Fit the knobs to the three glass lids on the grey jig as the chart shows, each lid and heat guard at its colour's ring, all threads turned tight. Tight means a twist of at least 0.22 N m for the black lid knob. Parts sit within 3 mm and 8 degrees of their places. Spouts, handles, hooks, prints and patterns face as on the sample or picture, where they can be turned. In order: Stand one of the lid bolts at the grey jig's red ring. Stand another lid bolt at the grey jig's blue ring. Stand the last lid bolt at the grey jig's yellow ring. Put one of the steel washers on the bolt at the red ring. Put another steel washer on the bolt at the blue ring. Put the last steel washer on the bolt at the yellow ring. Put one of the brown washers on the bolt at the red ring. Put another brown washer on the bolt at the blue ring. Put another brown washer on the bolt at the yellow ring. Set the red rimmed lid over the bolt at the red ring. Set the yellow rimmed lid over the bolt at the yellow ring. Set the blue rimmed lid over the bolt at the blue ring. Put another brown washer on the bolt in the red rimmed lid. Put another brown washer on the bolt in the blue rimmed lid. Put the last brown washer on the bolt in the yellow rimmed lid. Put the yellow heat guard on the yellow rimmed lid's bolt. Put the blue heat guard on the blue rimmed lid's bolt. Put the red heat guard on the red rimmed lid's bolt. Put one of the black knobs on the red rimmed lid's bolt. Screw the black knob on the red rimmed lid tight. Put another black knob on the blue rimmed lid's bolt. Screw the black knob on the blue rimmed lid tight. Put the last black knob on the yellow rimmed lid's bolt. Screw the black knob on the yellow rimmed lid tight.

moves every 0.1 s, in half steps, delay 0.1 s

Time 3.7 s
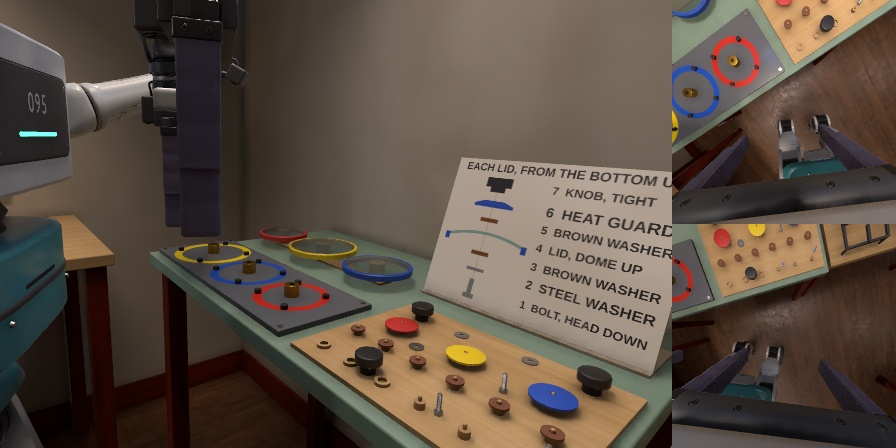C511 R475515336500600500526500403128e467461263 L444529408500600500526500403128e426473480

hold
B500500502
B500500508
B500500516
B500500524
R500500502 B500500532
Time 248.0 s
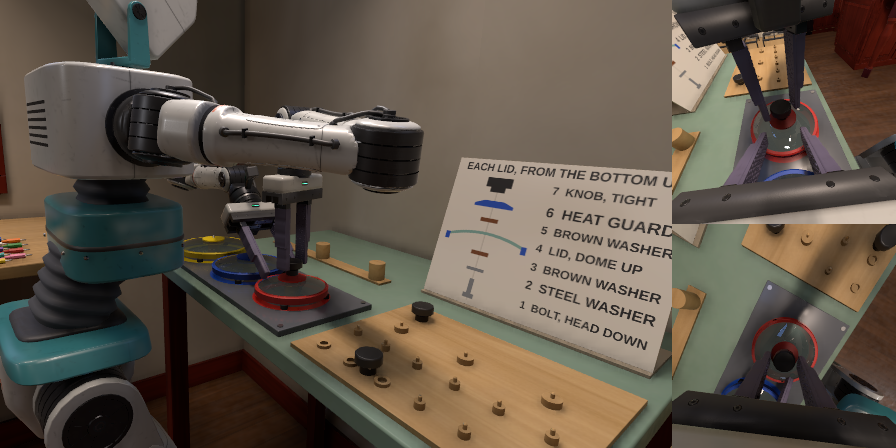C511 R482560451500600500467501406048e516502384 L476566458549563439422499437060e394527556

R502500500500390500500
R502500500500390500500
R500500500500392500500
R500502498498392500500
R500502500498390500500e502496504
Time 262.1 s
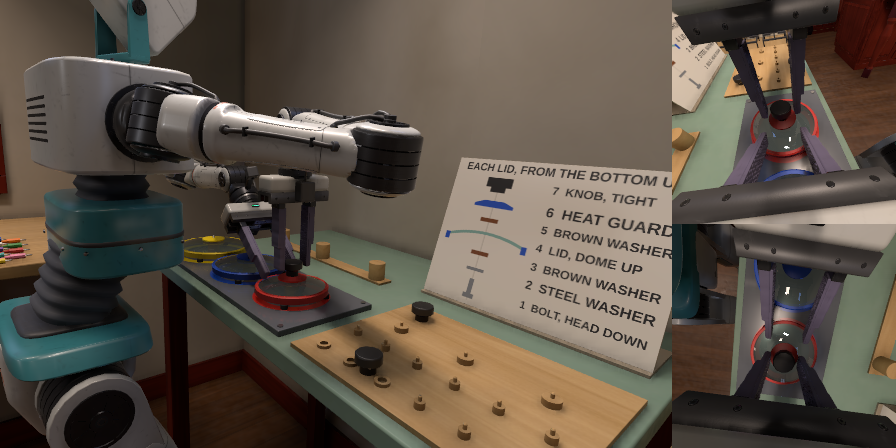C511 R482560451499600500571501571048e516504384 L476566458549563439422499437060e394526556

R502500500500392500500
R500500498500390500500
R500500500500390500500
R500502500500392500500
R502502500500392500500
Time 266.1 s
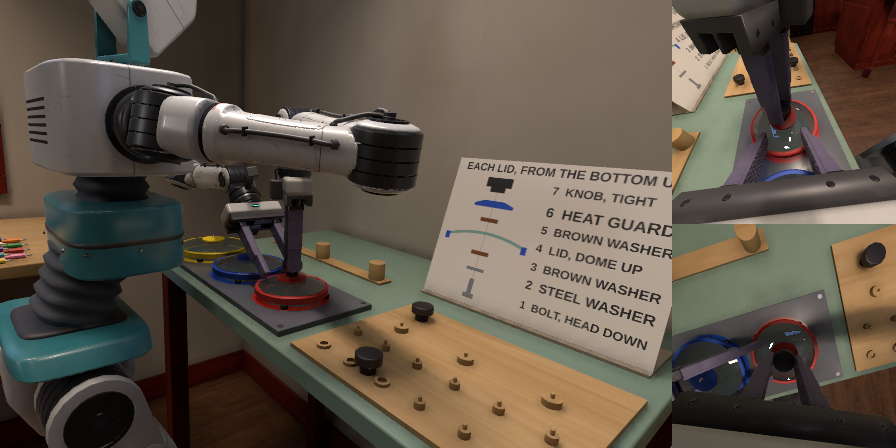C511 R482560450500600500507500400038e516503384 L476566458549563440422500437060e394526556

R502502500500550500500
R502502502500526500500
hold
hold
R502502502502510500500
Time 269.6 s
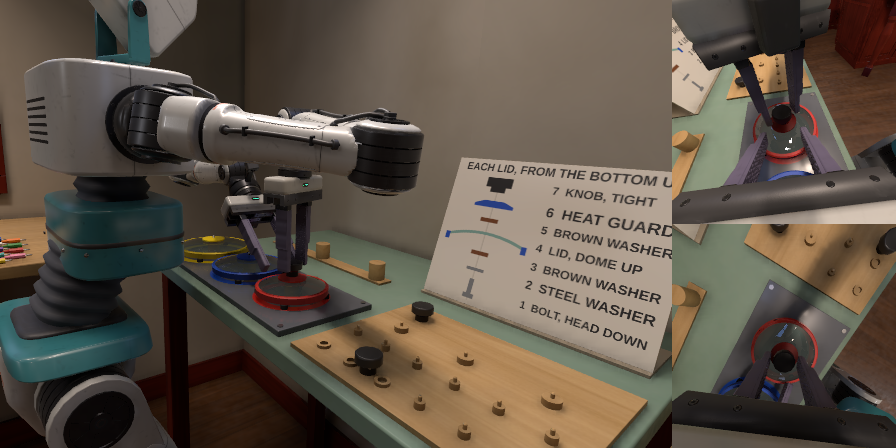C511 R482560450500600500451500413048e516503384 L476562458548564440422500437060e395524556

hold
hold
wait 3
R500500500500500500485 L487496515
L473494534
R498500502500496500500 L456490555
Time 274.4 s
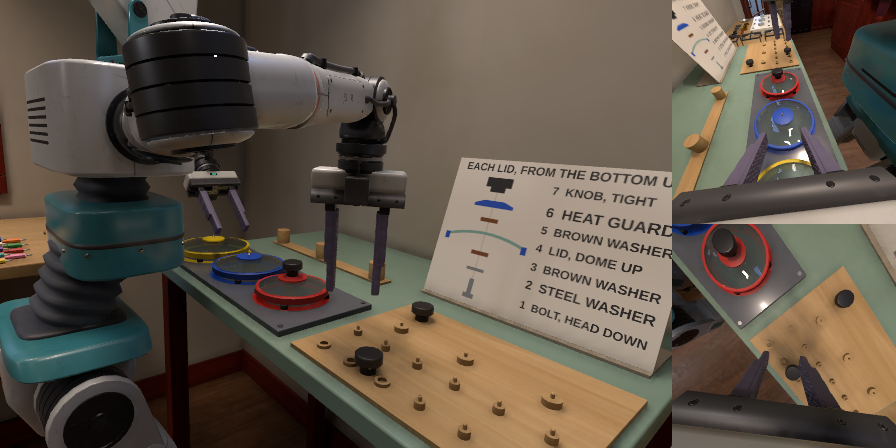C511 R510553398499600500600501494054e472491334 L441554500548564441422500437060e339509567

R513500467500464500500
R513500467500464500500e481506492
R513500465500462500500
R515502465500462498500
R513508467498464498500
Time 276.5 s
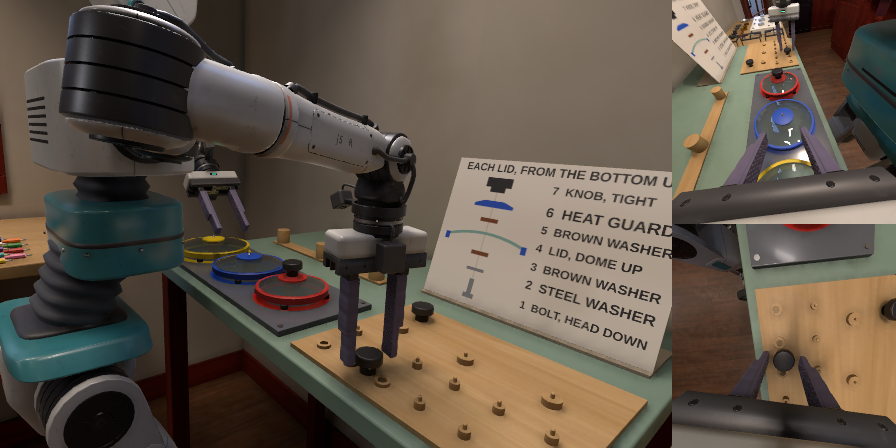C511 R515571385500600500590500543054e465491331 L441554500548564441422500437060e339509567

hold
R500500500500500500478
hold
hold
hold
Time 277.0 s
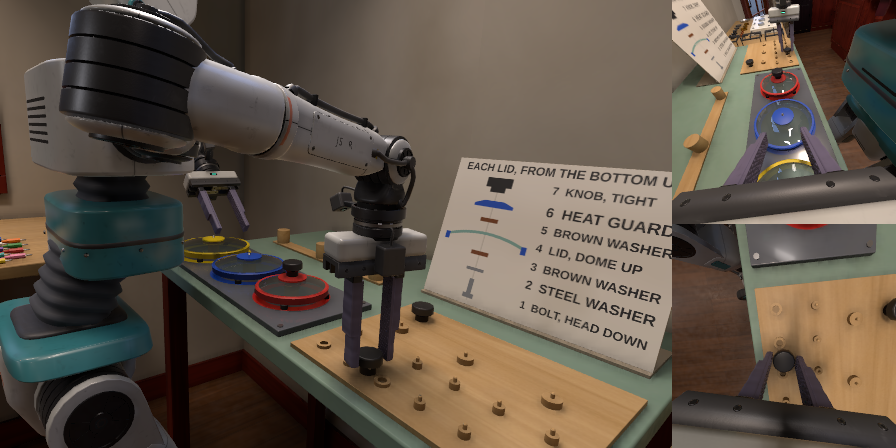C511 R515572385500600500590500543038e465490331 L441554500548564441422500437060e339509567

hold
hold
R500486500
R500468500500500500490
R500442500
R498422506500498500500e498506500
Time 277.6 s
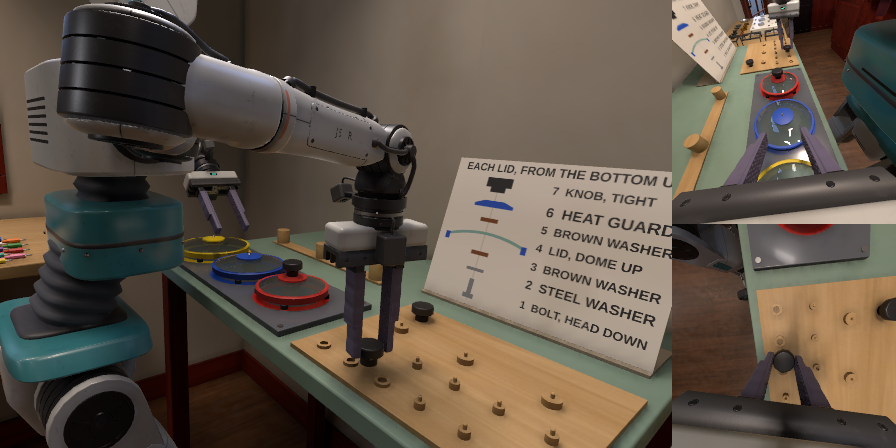C511 R515567385500600500590500543038e464490331 L441554500548564441422500437060e339509567

R488422531500490500500e516508505
R475436558500480502500e539506513
R466464582498472502500e562506523
R461488595500466500500e574510532
R460498599502464500500
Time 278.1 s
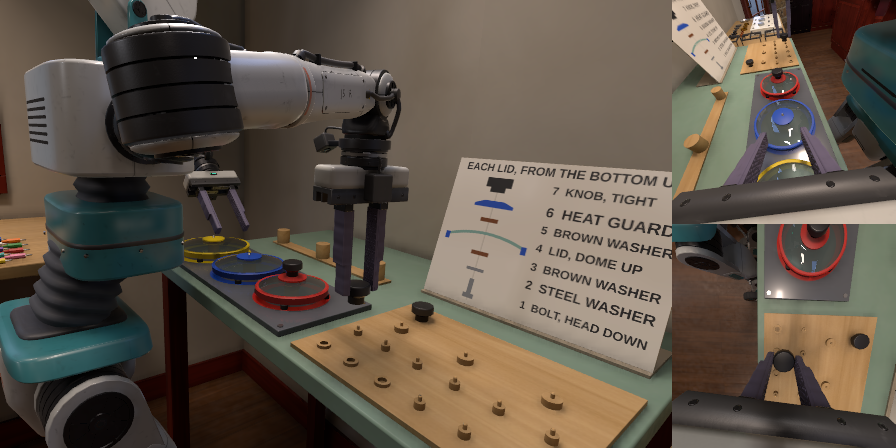C511 R508551402500600499580500560038e475492335 L441554500548564441422500437060e339509567

R458500599502464502500
R458500599500466502500
R458498599500466500500
R454498597502466500500
R451498594502464502500
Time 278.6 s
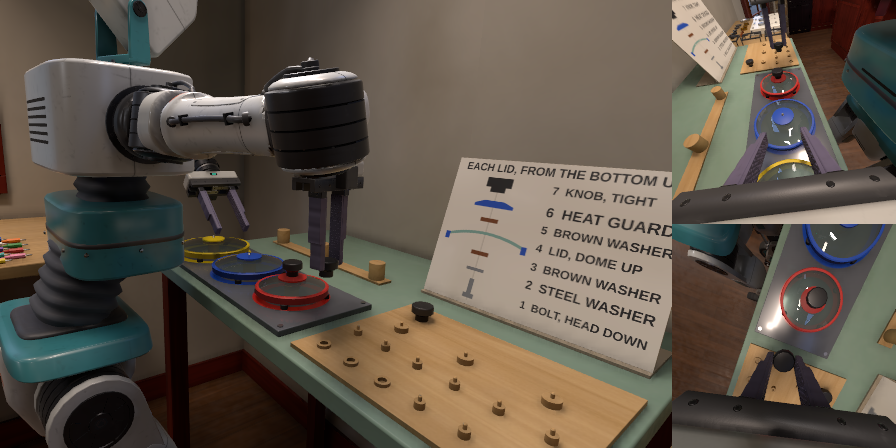C511 R497551426500600499559501581038e496495350 L441554500548564441422500437060e339509567

R445498592502464502500e575508614
R441498590502466500500
R435498585502466500500
R430500581502464502500
R428498579502464502500
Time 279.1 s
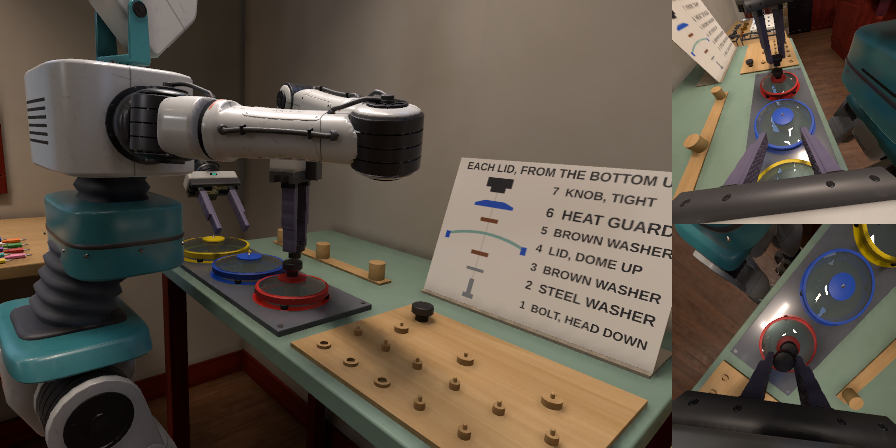C511 R479550452500600499525501597038e517498390 L441554500548564441422500437060e339509567

R428498579500466500500
R426498578500466500500e497490638
R426498578502464502500e485470621
R428498577502464502500e475472614
R430498573502468500500e468482608
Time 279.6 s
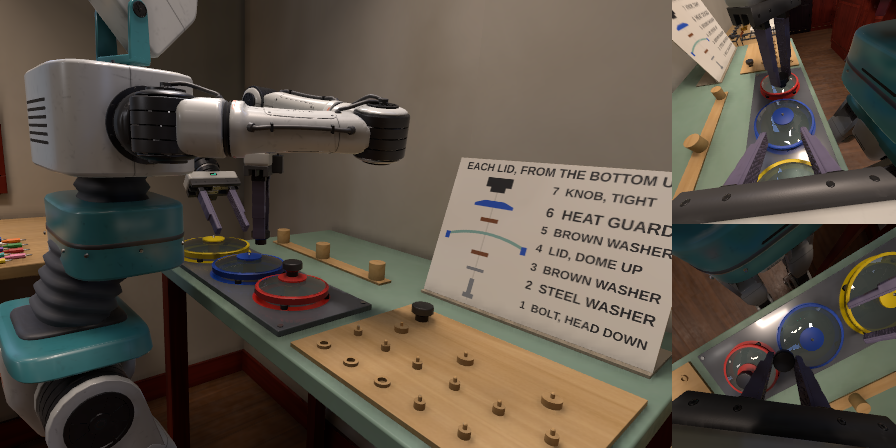C511 R459550473500600498492502600038e516494426 L441554500548564441422500437060e339509567

R443500560502474500500
R461500541502480502500
R480498521502490502500
R494500506
hold
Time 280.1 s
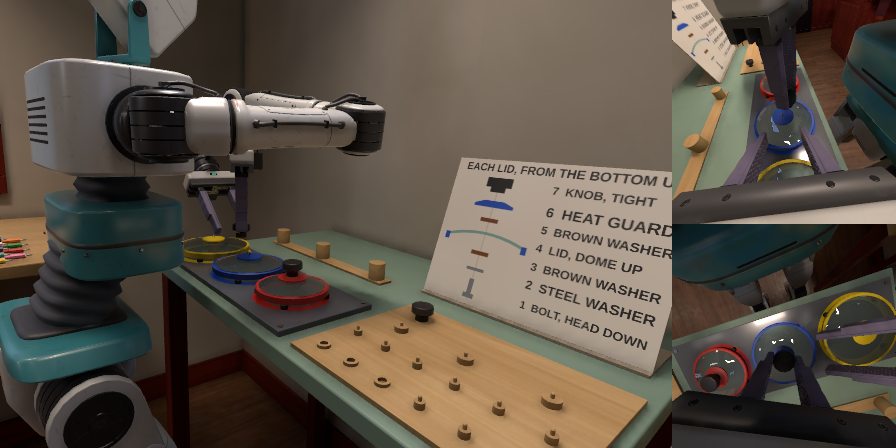C511 R450550483500600499477501597038e510493440 L441554500548564441422500437060e339509567

R500500500
hold
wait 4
R512514503
R522530506
R522538506
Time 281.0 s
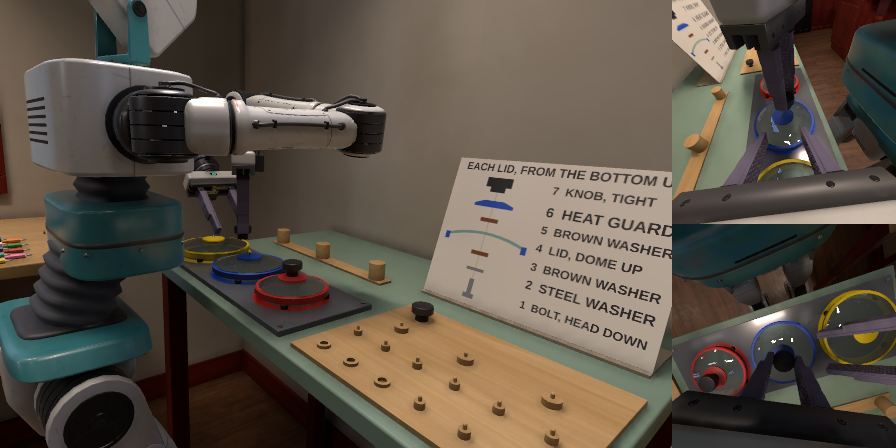C511 R451552484500600499478501597038e510494439 L441554500548564441422500437060e339509567

R516538503
R508530503
R502518500
hold
R500502500
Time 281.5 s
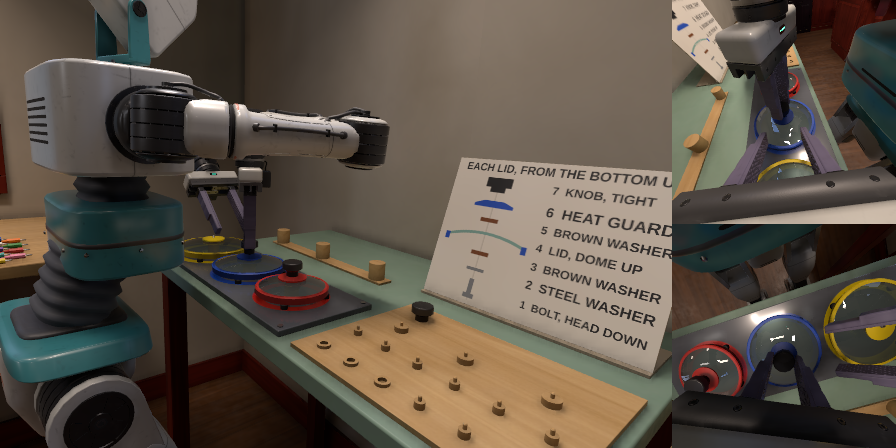C511 R454559484500600499478501597038e512499437 L441554500548564441422500437060e339509567

hold
hold
R500502500500546500500 L507514492
R500502500500590500500 L513528485
R500502500500608500500 L517536481
R500502500500610500500 L517540481
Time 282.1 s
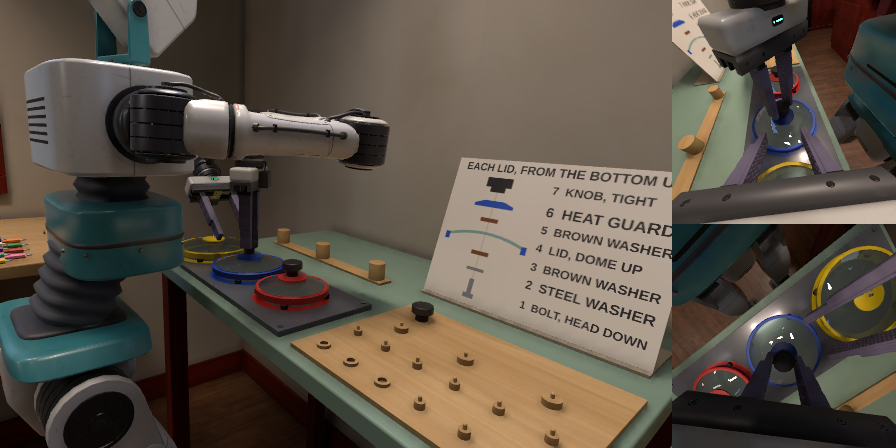C511 R454559484500600500520500598038e512499437 L443558498548564440422500437060e341511567

R500502500500610500500e500496500 L513538483
R500502500500610500500 L511532487
R500502500500610500500 L506524494
R500502500500610500500 L502518498
R500502500500610500500
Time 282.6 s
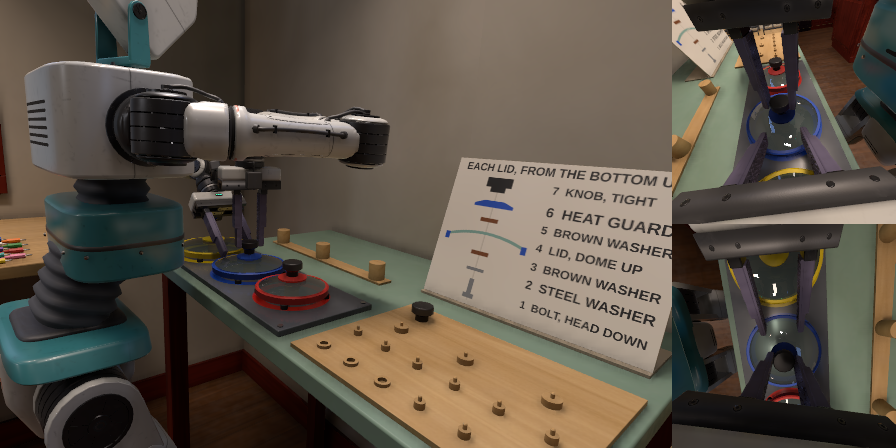C511 R454559484500600500594500533038e512499436 L446566494549564440422500437060e346516567

R500502500500610502500
R500502500500608502500
R500502500500608500500e500494500
R500502500500608500500
R500502500500610500500
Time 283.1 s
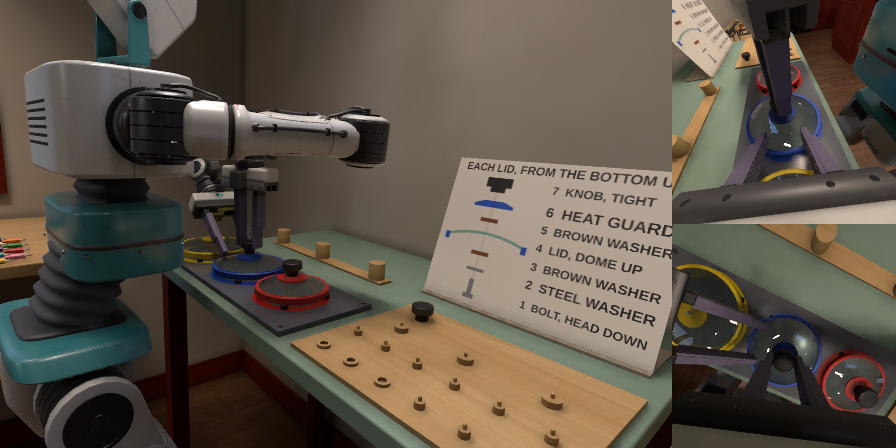C511 R454560484500600500570500429038e512498436 L446566494549563440422500437060e346516567

R500502500500610502500 L498510500
R500502500500608502500
R500502500500608500500
R500502500500602500510
R500502500500568500500
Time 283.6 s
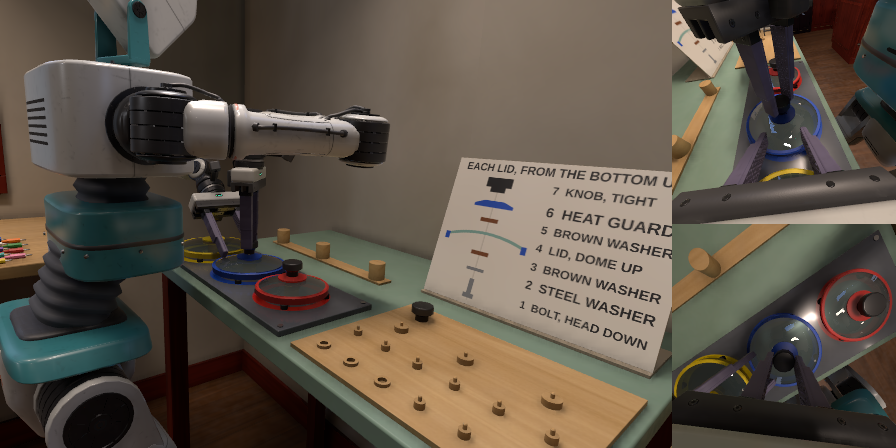C511 R454560484500600500486500401038e512498436 L446566494549563440422500437060e346516567

R500502500500530500500e500494500
hold
hold
hold
hold
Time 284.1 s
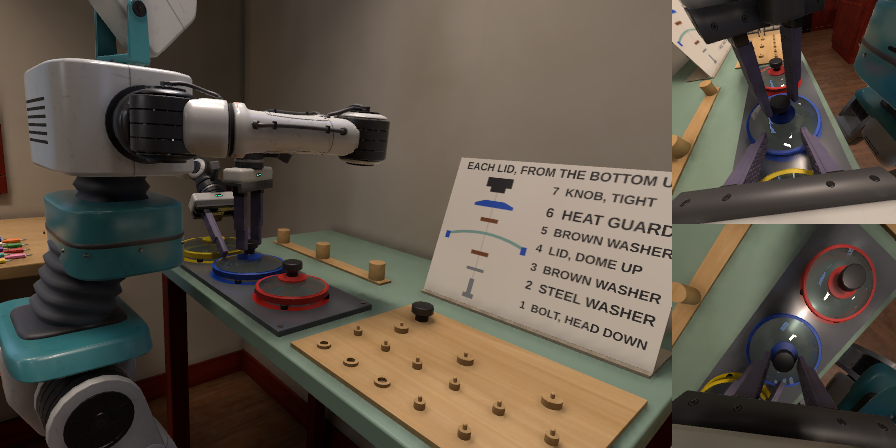C511 R454560484500600500465500406048e512498436 L446566494549563440422500437060e346516567

hold
R502500502500454500500
R502500502500408500500
R500500500500392500500
R500500500500392500500
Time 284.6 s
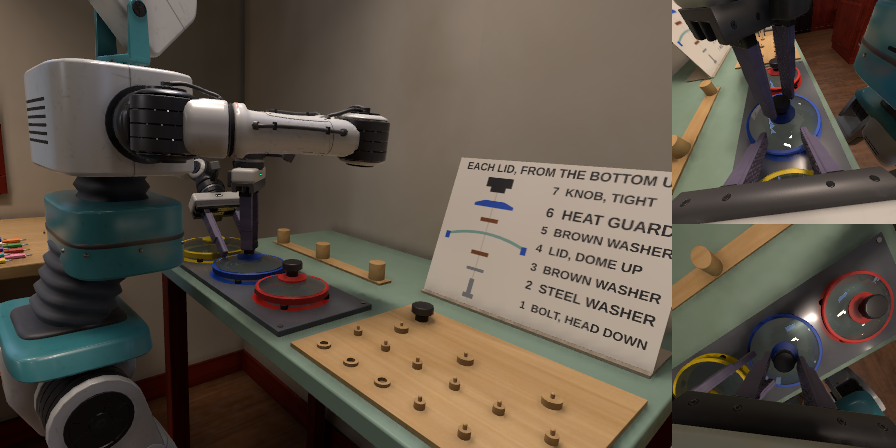C511 R454560484500600501508500400048e512498436 L446566494549563440422500437060e346516567

R500500500500392500500
R502500500500392500500
R502500500498390500500e500494502
R500500500498390500500
R500500500500392500500
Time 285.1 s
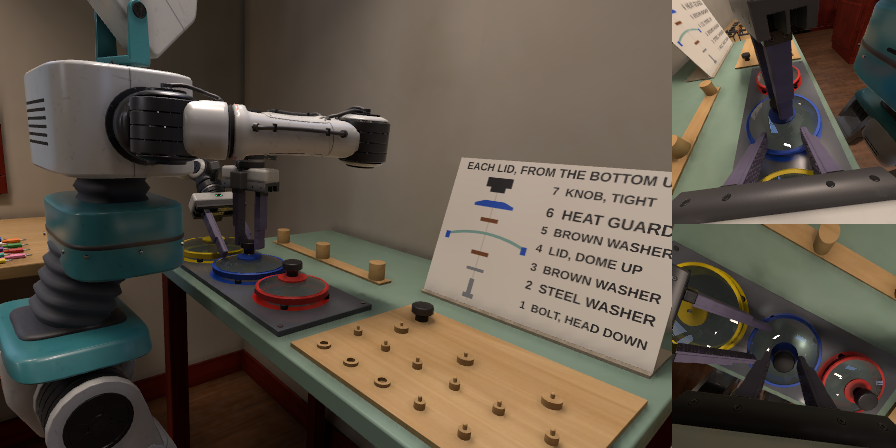C511 R454560484500600500590500455048e512498436 L446566494549563440422500437060e346516567

R500500500500392500500
R500500500500390500500
R500500500500390500500
R502500500500392500500e498496502
R500500500500392500500
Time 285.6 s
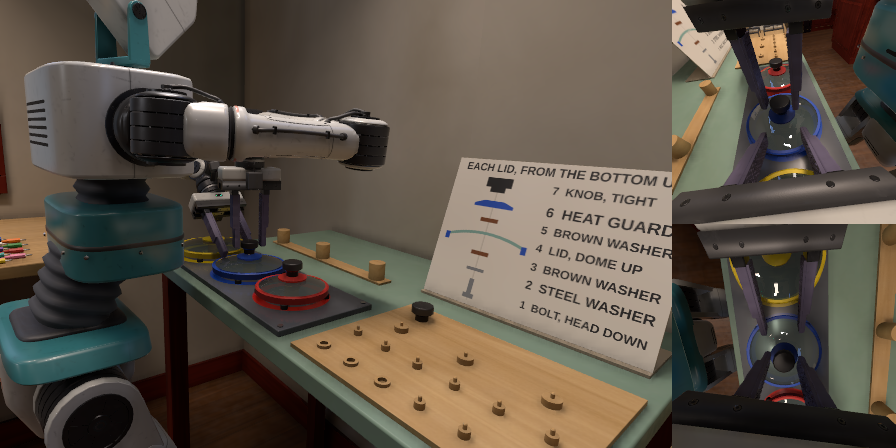C511 R454560484500600500578501562048e512499436 L446566494549563440422500437060e346516567

R500500500500390500500
R500502500500390500500
R502500500500392500500
R502500500500392500500
R500500500500390500500e502496498
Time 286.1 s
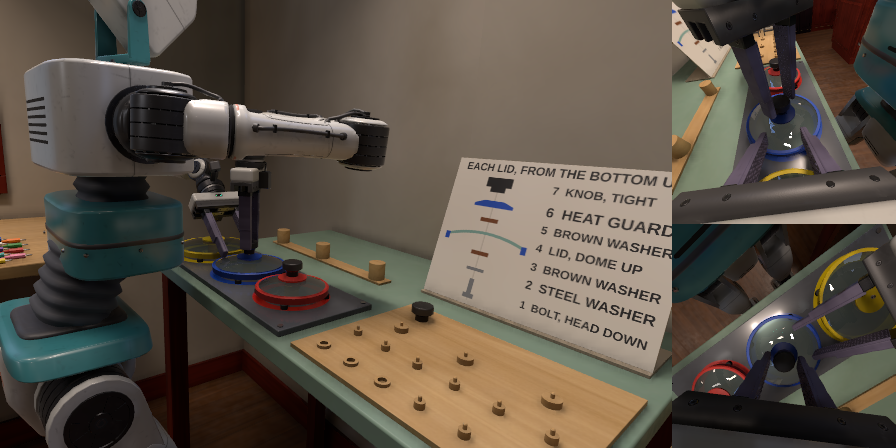C511 R454560484500600499497501600048e512500437 L446566494549563440422500437060e346516567

R500500500500390500500
R500500502500390500500
R500500502500392500500
R500500500500392500500
R500500500500390500500
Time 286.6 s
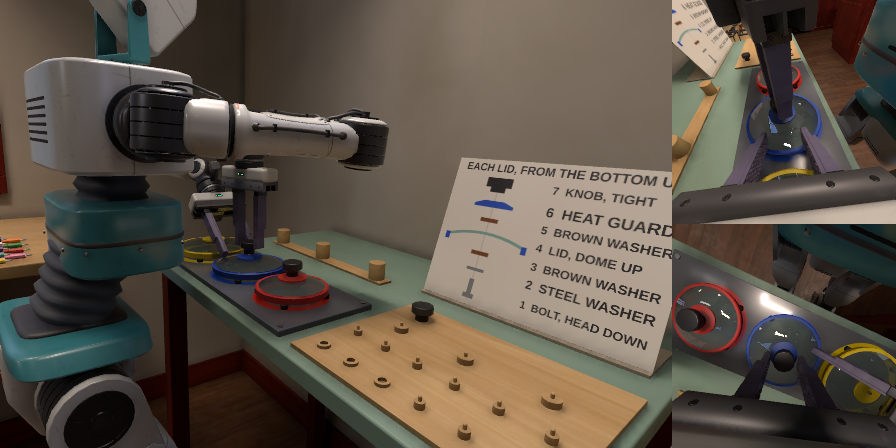C511 R454560484501600500408501540048e511500437 L446566494549563440422500437060e346516567

R502500500500390502500
R502500500500392502483
R500500500500392500500e500494500
R500500500500398500500
R500500500500436500500
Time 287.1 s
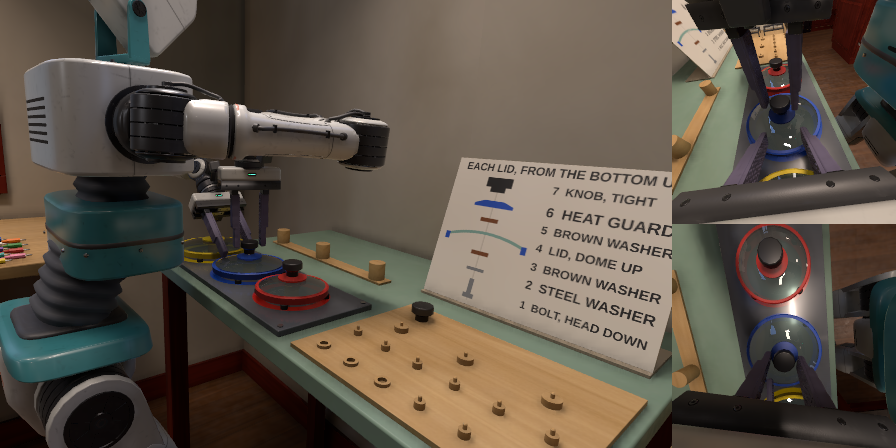C511 R454560484500600500418500443038e512500437 L446566494549563440422500437060e346516567

R502500500500486500500
R500500500500542500500
R500500500500586500500
R500500500500606500490
R500500500500608500500
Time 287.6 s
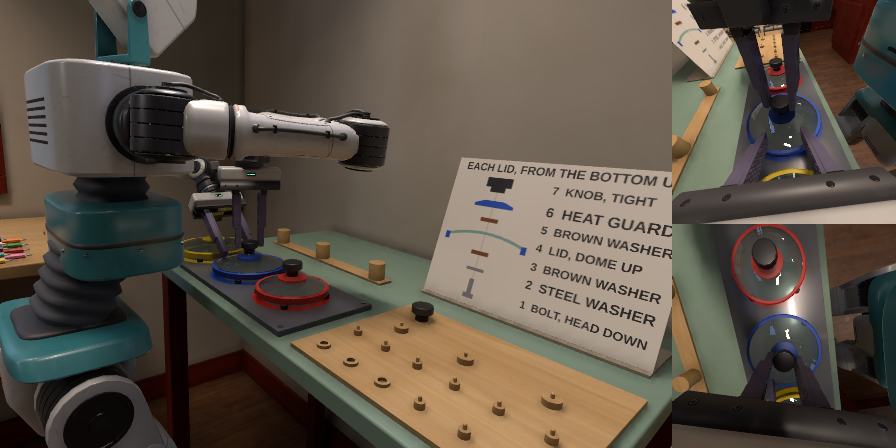C511 R454560484501600500404501473038e512500437 L446566494549563440422500437060e346516567

R500500500500608500500
R500500500500608500500e502494498
R500500500500610500500
R500500500500610500500
R500500500500608500500
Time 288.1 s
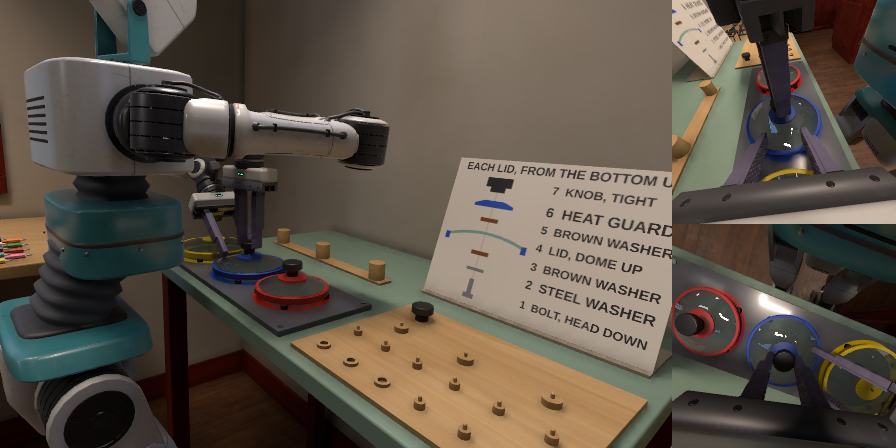C511 R454560484500600500435500576038e512499437 L446566494549563440422500437060e346516567

R500500500500608500500
R500500500500608500500
R500500500500608500500e502492498
R500500500500608500500
R500500500500610500500
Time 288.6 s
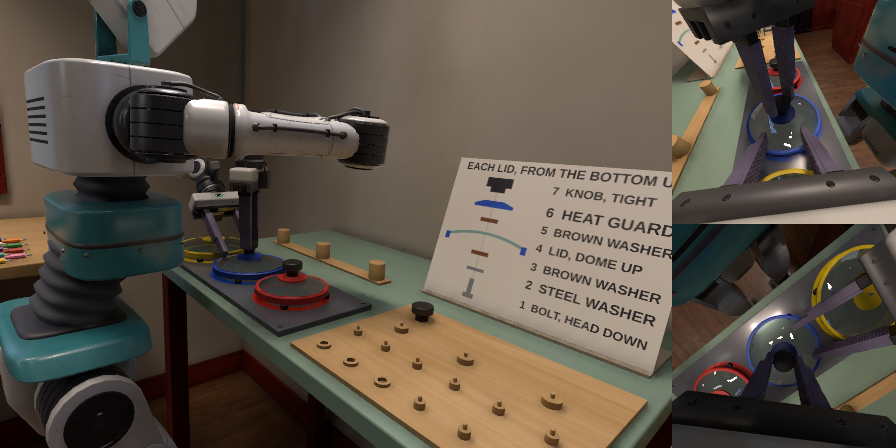C511 R454560484500600500521500598038e512499437 L446566494549563440422500437060e346516567

R500500500500610500500
R500500500500608500500
R500500500500608502500
R500500500500608502500
R500500500500608500500
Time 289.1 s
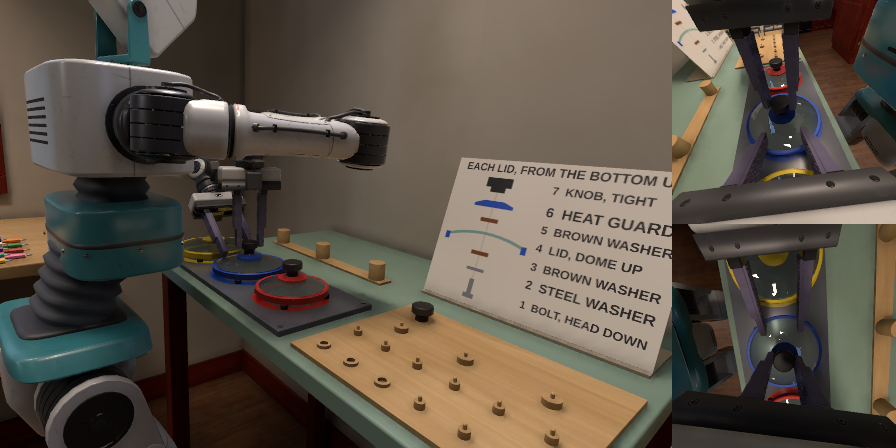C511 R454560484500600500597500523038e512499436 L446566494549563440422500437060e346516567

R500500500500608500500e500492500
R500500500500610500500
R502500500500610502500
R502500500500608502500
R500500500500608500500
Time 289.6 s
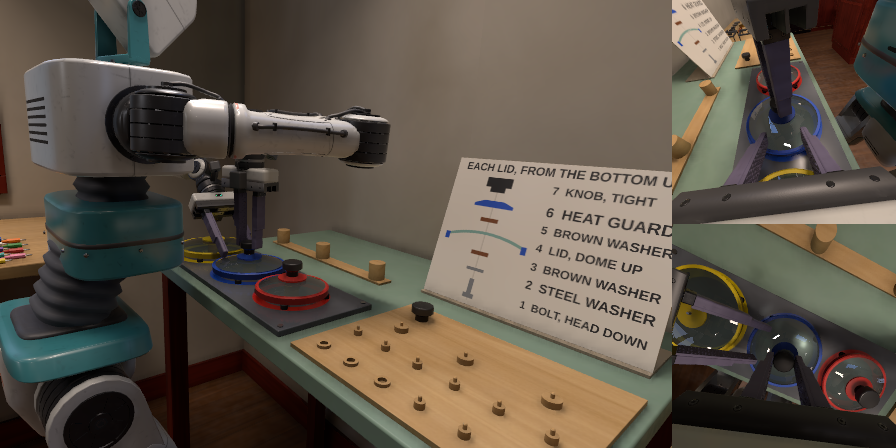C511 R454560484499600501570501429038e512499436 L446566494549563440422500437060e346516567

R500500502500608500500
R500500500500608500500e502492498
R502500500500610500500
R500500500500602500510
R500500500500566500500
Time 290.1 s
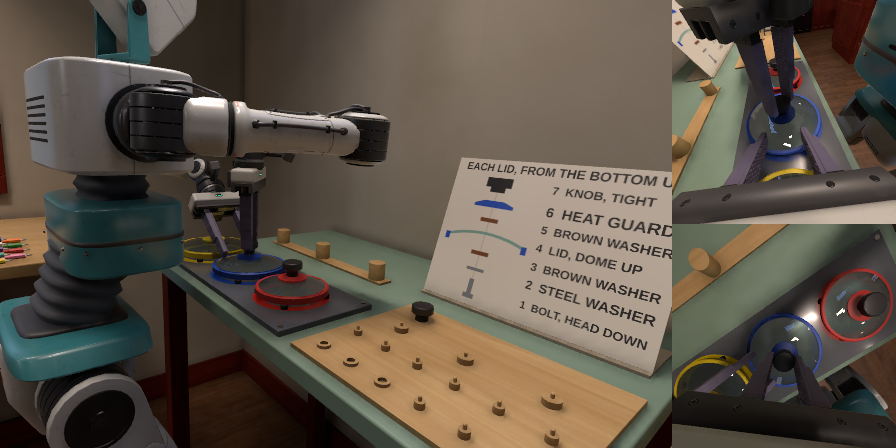C511 R454560484500600501486501401038e512498436 L446566494549563440422500437060e346516567

R500500500500530500500
hold
hold
hold
hold
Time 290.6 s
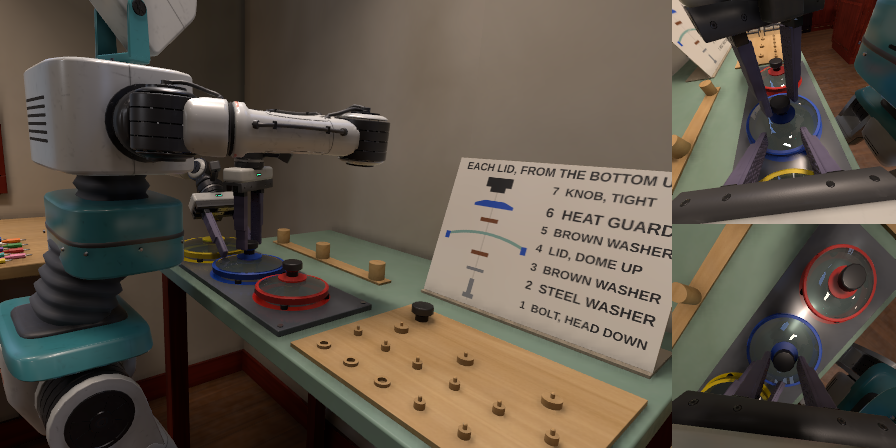C511 R454560484500600500464501407048e512498436 L446566494549563440422500437060e346516567

R502500500500454500500
R502500500500408500500
R500502500500392500500
R500502500500392500500
R500500500500390500500
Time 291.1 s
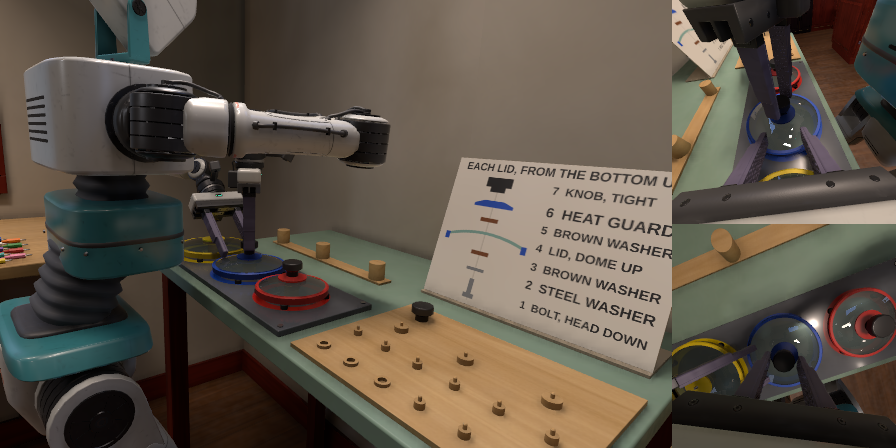C511 R454560484500600501538501407048e512499436 L446566494549563440422500437060e346516567

R500500500498390500500
R500500500498392500500e502494500
R502500500500392500500
R502500500500390500500
R500500500500390500500
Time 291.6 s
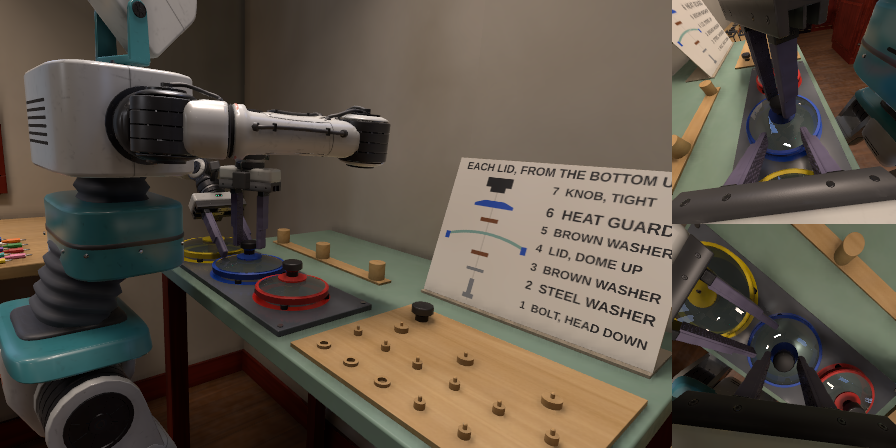C511 R454560484499600500599501485048e512499436 L446566494549563440422500437060e346516567

R500500502500392500500
R502500500500392500500
R502500500500390500500
R500500500500390500500e498494504
R500500502500392500500
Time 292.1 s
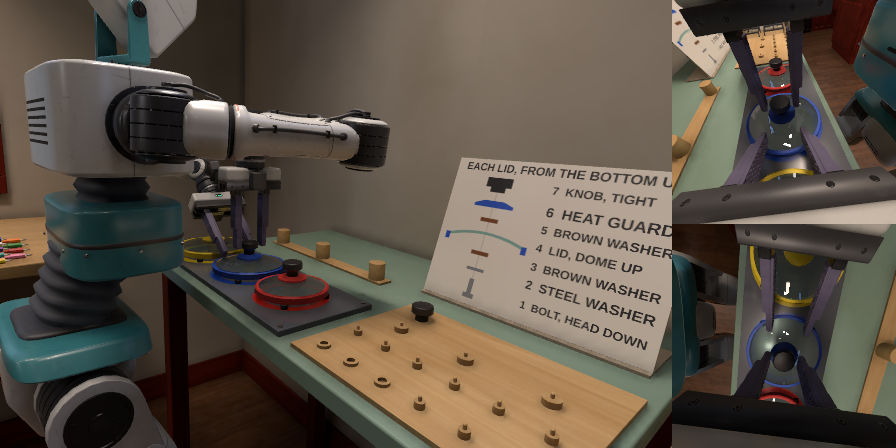C511 R454560484500600499564501577048e512499436 L446566494549563440422500437060e346516567

R500500500500392500500
R500502500500390500500
R500500500500390500500
R500500500500392500500
R500500500500392500500e502496498
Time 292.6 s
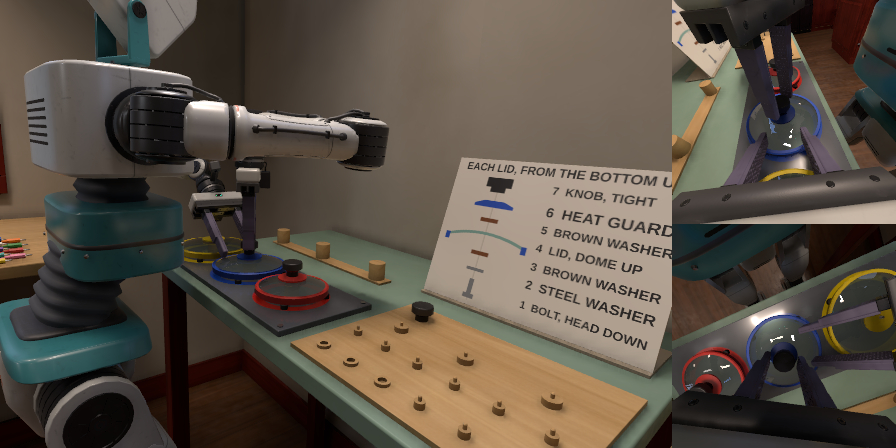C511 R454560484500600499476501597048e512500437 L446566494549563440422500437060e346516567

R502500502500390500500
R502500502500390500500
R500502500500390502500
R500500500500392502500
R502500500500392500500e502498496
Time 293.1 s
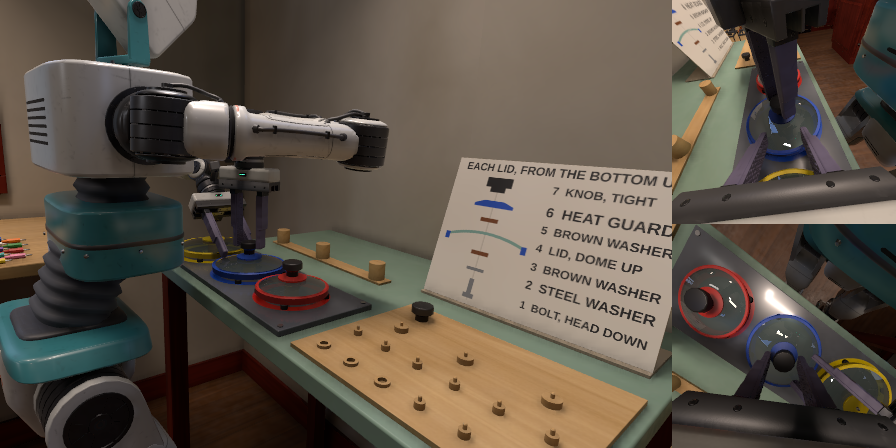C511 R454560484500600500404500529048e512500437 L446566494549563440422500437060e346516567

R500500500500390500483
R500502500500390500500
R500502500500398500500
R502500500500438500500
R500500500500486500500
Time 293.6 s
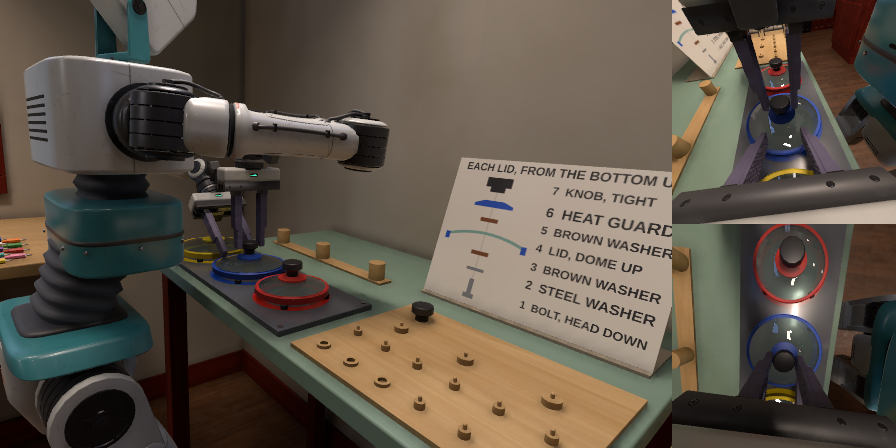C511 R454560484501600500423501436038e512500437 L446566494549563440422500437060e346516567

R500500500500542500500
R500500500500586500500
R500500500500606500500e500496502
R502500500500608500490
R502500500500608500500
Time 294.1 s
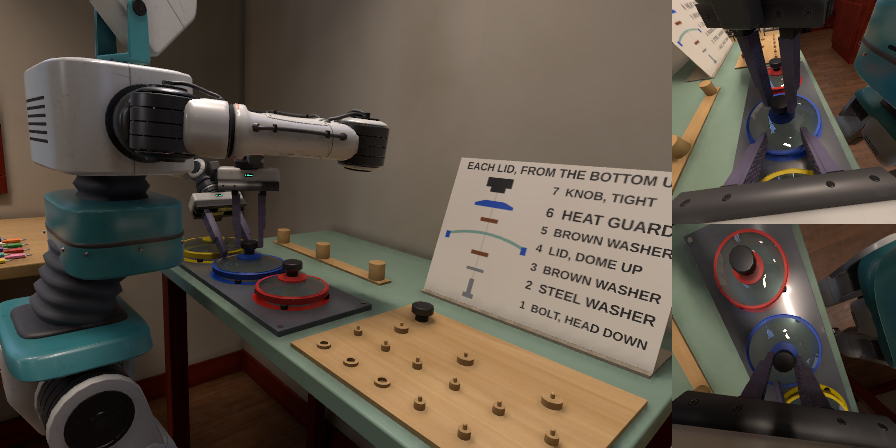C511 R454560484501600500400501493038e512500437 L446566494549563440422500437060e346516567

R500500500500610500500
R500500500500610500500e500494500
R500500500500608500500
R500500500500608500500
R500500500500608500500
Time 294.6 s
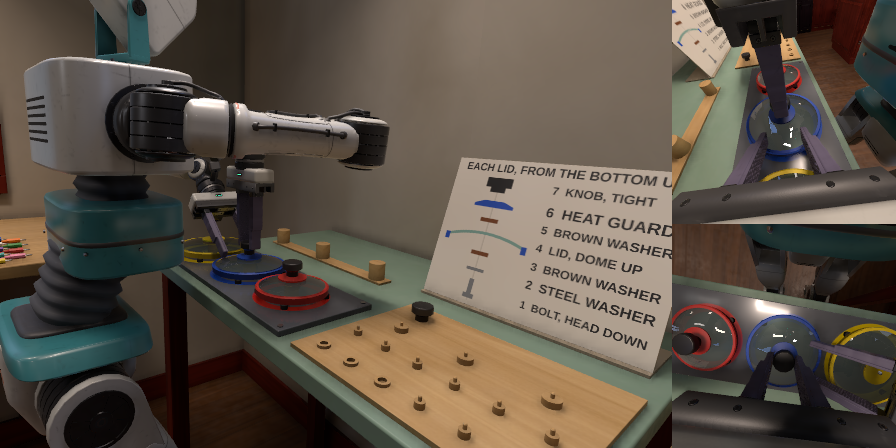C511 R454560484500600500443500582038e512499437 L446566494549563440422500437060e346516567

R500500500500608500500
R500500500500608500500
R500500500500610500500e500494500
R500500500500610500500
R500500500500608500500
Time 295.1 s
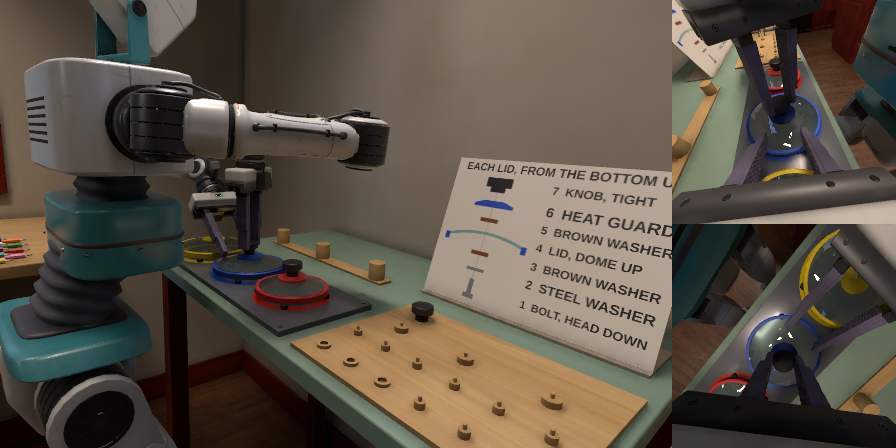C511 R454560484500600500550500587038e512499436 L446566494549563440422500437060e346516567

R502500500500608500500
R502500500500608500500
R500500500500608500500
R500500500500608500500e502494498
R500500500500610500500
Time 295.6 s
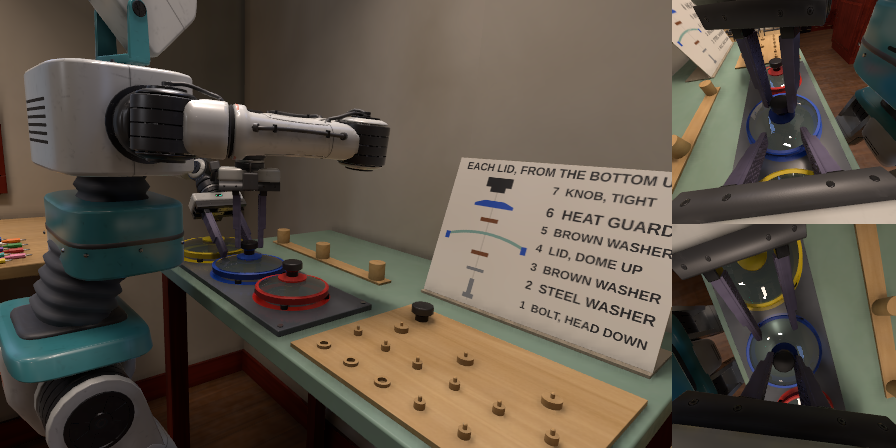C511 R454560484500600500599500513038e512500436 L446566494549563440422500437060e346516567

R500500500500610502500
R500500500500608502500
R500500500500608500500
R500500500498608500500
R500500500500608502500e500496498
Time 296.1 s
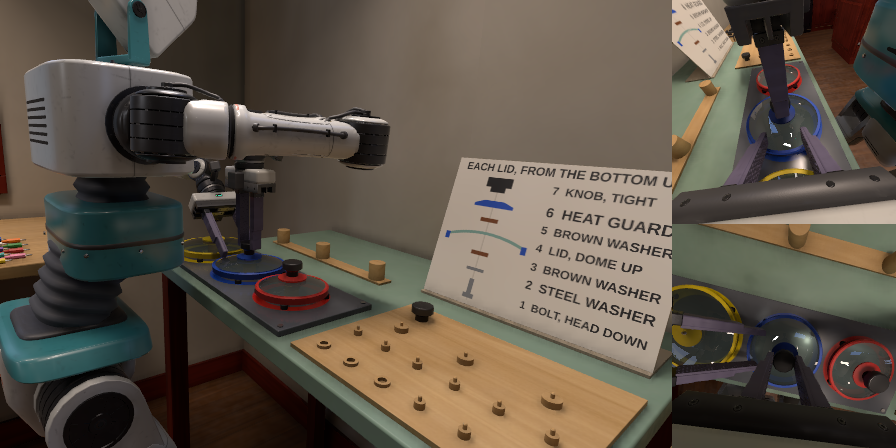C511 R454560484500600500554500416038e512499436 L446566494549563440422500437060e346516567

R500500500500608502500
R500500500500610500500
R500500500500602500510
R500500500500566500500e500492502
R500500500500530500500
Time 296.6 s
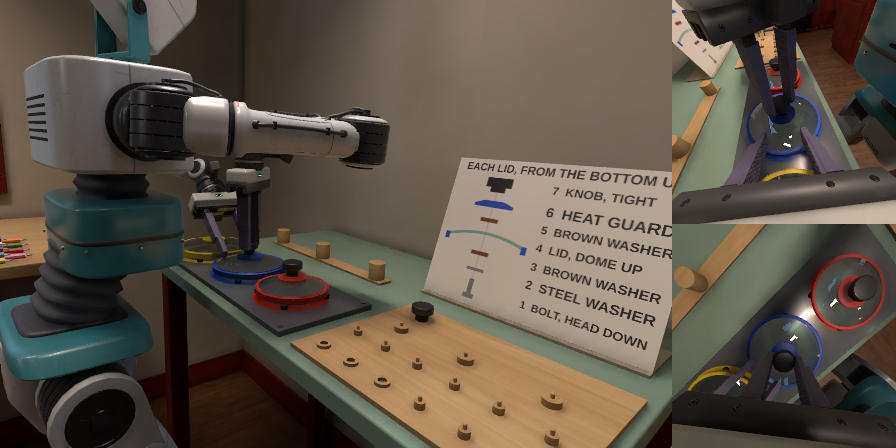C511 R454560484500600501472501404038e512499436 L446566494549563440422500437060e346515567

hold
hold
hold
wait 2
R502500500500454502500
R502500500500408502500
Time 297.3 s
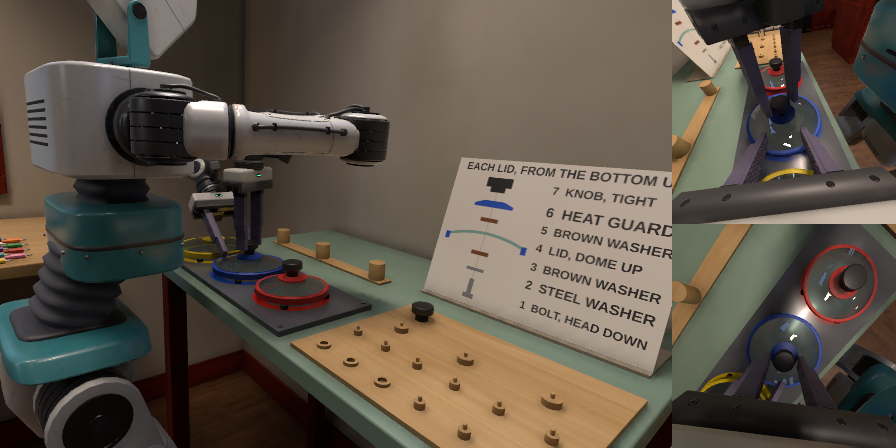C511 R454560484500600500469501405048e512498436 L446566494549563440422500437060e346517567

R500500500500392500500
R500500502500392500500
R500500500500392500500
R500502500500392500500e500496500
R500502500500390500500
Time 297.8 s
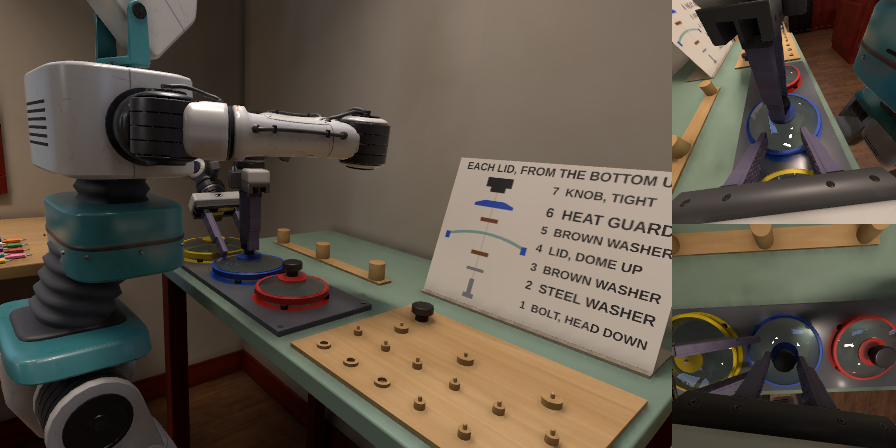C511 R454560484499600500556501417048e512499436 L446566494549563440422500437060e346517567

R502500500500390500500
R502500500500392500500
R502500500500392500500
R500500500500390498500
R500500500500390498500
